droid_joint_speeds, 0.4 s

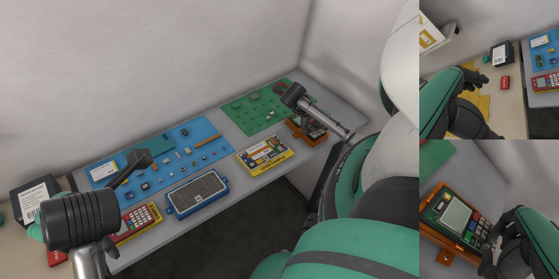R joints -10 7 18 107 -26 -114 89, 230 -435 33, -20 11 -97, -48 -88 0, 4, tips 18 33 107, 18 58 108, 7 45 63, -10 43 56, -22 42 51. L joints 19 52 0 134 49 -99 34, 415 274 340, 0 0 -100, -100 0 0, 96, tips 15 12 123, 21 -106 124, 4 -106 125, -12 -107 122, -28 -104 102. Torso joints 342. Base. Camera 116 328 812, 39 -53 -75, -83 -56 -3

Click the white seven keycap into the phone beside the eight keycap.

[0.00, 0.00, 0.00, 0.02, 0.00, -0.02, -0.01, 0.95, 0.000, 0.003, 0.000, 0.000, 0.000, 0.000, -0.001, -0.003, 0.015, 0.000, -0.004, 0.013, 0.000, -0.002, 0.009, 0.00, 0.00, 0.00, 0.00, 0.00, 0.00, 0.00, 0.00, 0.000, 0.000, 0.000, 0.000, 0.000, 0.000, 0.000, 0.000, 0.000, 0.000, 0.000, 0.000, 0.000, 0.000, 0.000, 0.000, 0.000, 0.000, 0.000]
